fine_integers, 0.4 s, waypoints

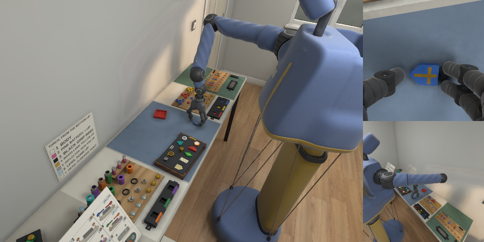R 510 -236 846, 0 0 -100, -87 50 0, 53, tips 0 -39 176, 15 37 178, -15 37 178. Base. Camera 520 1071 1901, 5 -77 -63, -99 -13 7
50984,-23560,84621,-15721,27178,-8,5335,0,-3862,17637,1517,3709,17782,-1517,3737,17775,0,0,0

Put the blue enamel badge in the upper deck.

51028,-23570,84092,-15707,27166,-7,3783,0,-3163,17639,1517,3119,17782,-1517,3148,17775,1,6,-1
